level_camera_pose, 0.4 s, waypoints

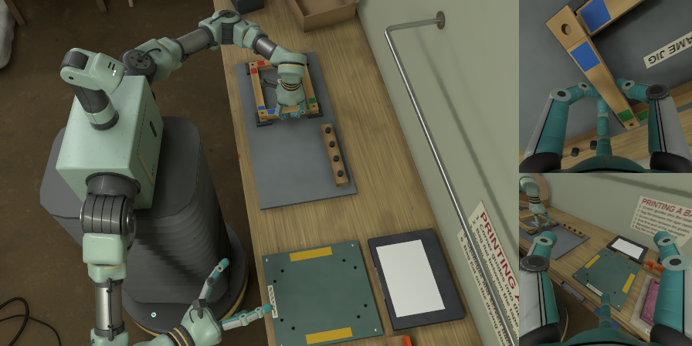R -101 1062 321, 74 25 62, 52 38 -77, 142, tips 0 -82 147, 71 41 147, -71 41 147. L 16 1311 1011, -5 100 5, -15 -6 99, 21, tips 0 25 146, 10 -11 142, -10 -11 142. Base. Camera 1347, -5 86 51, 100 6 0
R475765330574525562552538423142t500500500i500500500m500500500 L504828503495600505485494599021t500500500i500500500m500500500 B500500500

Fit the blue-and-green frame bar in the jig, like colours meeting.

L505829503496600505485495599007t500485494i495508496m503508496
